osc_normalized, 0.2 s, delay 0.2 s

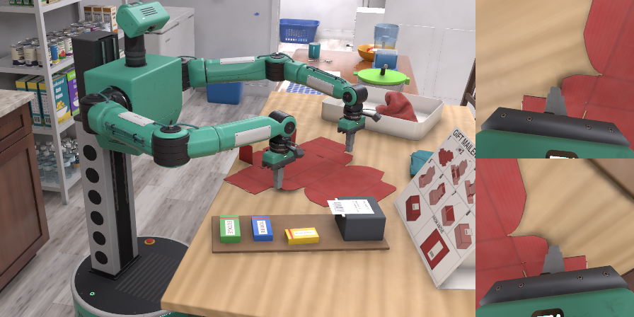R 644 -94 29, 0 -1 -100, -34 -94 1, 0. L 780 291 29, 1 0 -100, -34 -94 0, 0. Base. Camera 1168 -1549 838, -38 82 -42, 91 42 1

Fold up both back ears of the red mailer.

[0.013, 0.039, 0.019, 0.000, 0.000, 0.000, 1.00, -0.012, -0.036, 0.020, 0.000, 0.000, 0.000, 0.99, 0.000, 0.000, 0.000]
